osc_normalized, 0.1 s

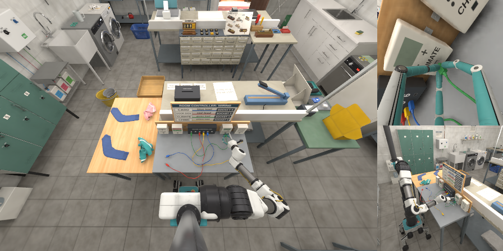R 563 -368 908, 82 8 -56, -56 -3 -83, 7, tips 0 -6 196, 11 4 199, -11 4 198. Base. Head 0 60. Camera 39 -11 2019, 50 0 -87, 0 -100 -1

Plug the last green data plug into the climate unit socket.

[0.015, 0.001, -0.001, 0.000, 0.000, 0.000, 0.77, 0.000, -0.001, 0.006, 0.000, 0.000, 0.000, 0.000, 0.000, 0.000, 0.000, 0.000, 0.000, 0.000, 0.000]
